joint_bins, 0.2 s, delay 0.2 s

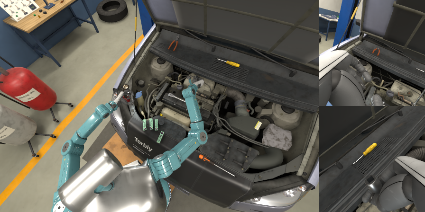R joints 32 62 4 83 15 -65 129, 556 -710 1108, 90 -19 -38, -28 -94 -20, 0, tips 8 52 119, 19 41 120, 6 45 62. L joints 85 -1 -65 76 61 -40 80, 532 -236 1167, -21 -86 -46, -96 27 -7, 18, tips 18 -24 107, 17 -70 108, 7 -43 74. Torso joints 302. Base. Camera -35 -241 2006, 46 -13 -88, -38 -92 -7

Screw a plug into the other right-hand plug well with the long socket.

133 127 125 125 127 128 127 1 128 128 128 128 128 128 128 128 128 128 128 128 128 128 128 128 48 128 128 128 128 128 128 128 128 128 128 128 128 128
